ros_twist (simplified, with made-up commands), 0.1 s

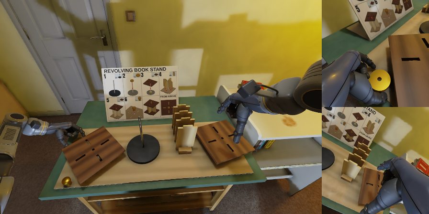R 406 -229 285, 0 17 -99, 100 1 0, 72, tips 15 -12 123, 15 105 124, 6 44 74, -10 40 67, -22 39 60. L 579 378 27, -25 -44 -86, -87 50 0, 42, tips 15 -7 125, 15 -86 125, 6 -44 74, -10 -40 66, -22 -39 60. Base. Camera 118 -5 605, 76 -5 -64, -7 -100 0

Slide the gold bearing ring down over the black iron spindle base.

right_twist: {linear: {x: 0.000, y: 0.000, z: 0.000}, angular: {x: 0.00, y: 0.00, z: 0.00}}
right_gripper: {position: 0.072}
right_thumb: {thumb_x: 0.000, thumb_y: 0.000, thumb_z: 0.000}
right_index: {index_x: 0.000, index_y: 0.000, index_z: 0.000}
right_middle: {middle_x: 0.000, middle_y: 0.000, middle_z: 0.000}
right_ring: {ring_x: 0.000, ring_y: 0.000, ring_z: 0.000}
right_little: {little_x: 0.000, little_y: 0.000, little_z: 0.000}
left_twist: {linear: {x: 0.002, y: -0.001, z: -0.012}, angular: {x: 0.00, y: 0.00, z: 0.00}}
left_gripper: {position: 0.042}
left_thumb: {thumb_x: 0.000, thumb_y: 0.000, thumb_z: 0.000}
left_index: {index_x: 0.000, index_y: 0.000, index_z: 0.000}
left_middle: {middle_x: 0.000, middle_y: 0.000, middle_z: 0.000}
left_ring: {ring_x: 0.000, ring_y: 0.000, ring_z: 0.000}
left_little: {little_x: 0.000, little_y: 0.000, little_z: 0.000}
cmd_vel: {linear: {x: 0.000, y: 0.000}, angular: {z: 0.00}}
